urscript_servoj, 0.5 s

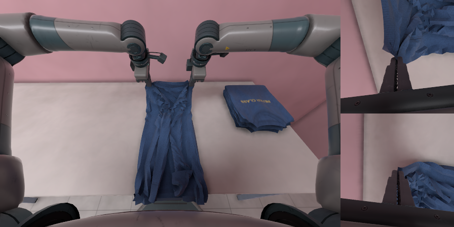R joints 109 31 -99 113 -100 81 -7, 648 -111 993, 43 0 -90, -90 0 -43, 3. L joints 110 31 -99 113 80 -80 -7, 644 110 994, 43 0 -90, -90 1 -43, 3. Torso joints 617. Base. Head 0 49. Camera 140 0 1339, 65 0 -76, 0 -100 0
servoj([1.9014, 0.5482, -1.7262, 1.9666, -1.7537, 1.4115, -0.1269]) # right
rq_move(249) # right
servoj([1.9129, 0.5489, -1.7352, 1.9797, 1.3923, -1.4038, -0.1245]) # left
rq_move(249) # left
set_torso([0.617])
set_base([0.000, 0.000, 0.0000])
set_head([0.0004, 0.8496])

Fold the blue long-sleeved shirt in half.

servoj([1.9037, 0.5494, -1.7258, 1.9736, -1.7569, 1.4129, -0.1209]) # right
rq_move(255) # right
servoj([1.9144, 0.5502, -1.7350, 1.9869, 1.3883, -1.4047, -0.1185]) # left
rq_move(255) # left
set_base([-0.097, 0.000, 0.0000])
